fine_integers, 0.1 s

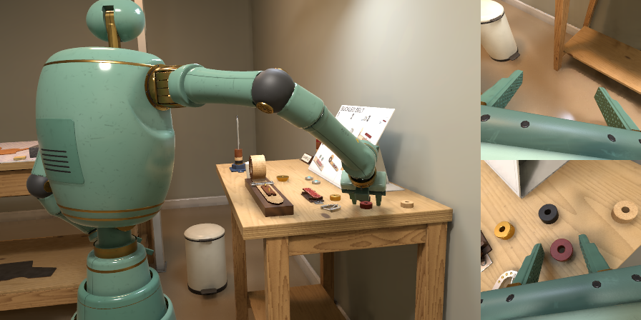R 373 -643 882, 70 14 -70, 19 -98 0, 54. L 295 225 599, 81 -22 -54, -33 -94 -12, 110. Base. Camera -703 -976 1201, 80 57 -17, 57 -82 -4
37251,-64302,88239,-28153,-2722,-11887,5384,29544,22547,59933,26440,-5438,14804,11000,0,0,0

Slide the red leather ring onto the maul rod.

37250,-64293,87685,-28245,-2762,-11857,2184,29544,22562,59932,26435,-5438,14808,11000,-2,-8,-1
